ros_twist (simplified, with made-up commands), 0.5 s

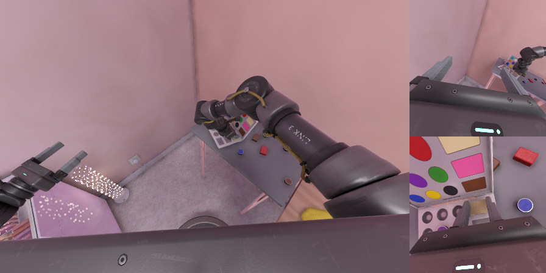R 600 -203 38, 20 -63 -75, -95 -31 0, 36. L 391 435 255, 91 -41 -7, -40 -91 9, 110. Camera 125 -4 647, 61 -3 -79, -6 -100 0

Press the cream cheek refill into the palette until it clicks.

right_twist: {linear: {x: 0.000, y: -0.004, z: -0.051}, angular: {x: 0.00, y: 0.00, z: 0.00}}
right_gripper: {position: 0.036}
left_twist: {linear: {x: -0.001, y: 0.001, z: 0.000}, angular: {x: 0.00, y: 0.00, z: 0.00}}
left_gripper: {position: 0.110}
